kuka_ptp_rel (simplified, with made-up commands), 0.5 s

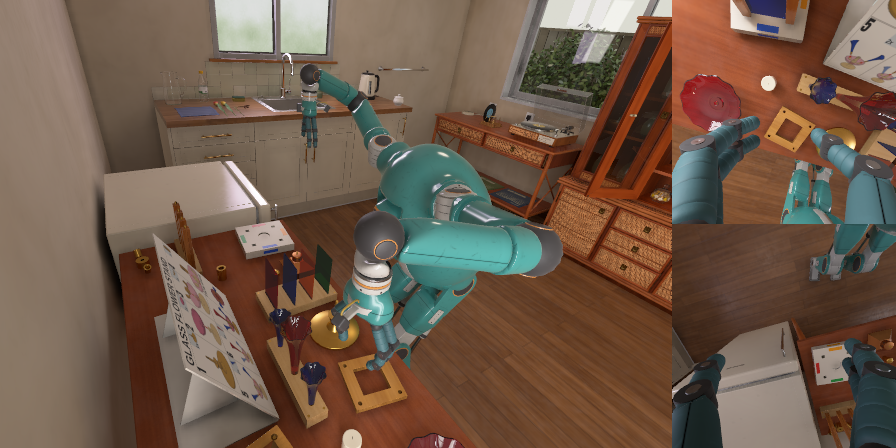R joints 101 119 -45 115 123 -110 -58, 323 -414 330, 0 1 -100, 0 100 1, 126, tips 0 -75 146, 12 74 147, -12 74 147. L joints 113 104 -79 85 -74 100 -53, 455 520 245, 0 -1 -100, 49 -87 1, 56, tips 0 39 146, 12 -34 147, -12 -34 147. Torso joints 406. Base. Camera 659 889 737, -30 -81 -51, -95 31 8

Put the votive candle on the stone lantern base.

R: PTP_REL {A1 0.00, A2 0.06, A3 -0.05, A4 -0.07, A5 -0.04, A6 0.00, A7 -0.14}
L: PTP_REL {A1 -14.10, A2 -2.88, A3 -5.59, A4 -6.05, A5 1.28, A6 -18.04, A7 3.39}
L: GRIP(49.9)
L: SET_thumb({thumb_x 0.0, thumb_y 0.3, thumb_z -0.1})
L: SET_index({index_x 0.0, index_y -0.2, index_z 0.0})
L: SET_middle({middle_x 0.0, middle_y -0.2, middle_z 0.0})
